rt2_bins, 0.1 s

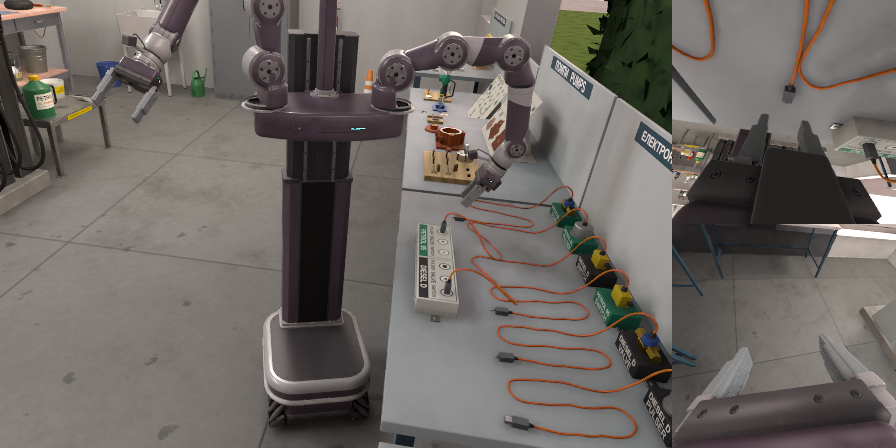R 253 -538 1250, 61 -47 -63, -38 -88 28, 94. L 126 450 929, -18 -47 -87, 94 -35 0, 44. Base. Camera 1475 -226 1605, -86 16 -48, 16 99 6

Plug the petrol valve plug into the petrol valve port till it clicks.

0 128 128 128 128 128 128 0 128 128 128 128 128 128 137 128 128 128
